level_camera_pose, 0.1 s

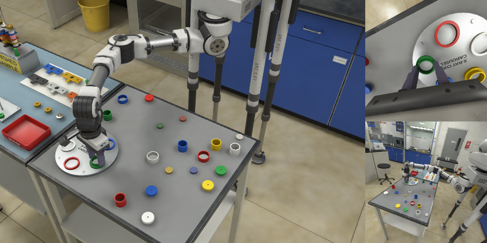R -283 938 816, -1 100 0, -74 0 67, 40. Base. Camera 972, 0 69 73, 100 0 0
R429734454499600500426500567040 B500500500

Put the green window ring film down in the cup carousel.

R429735454499600500426500567054
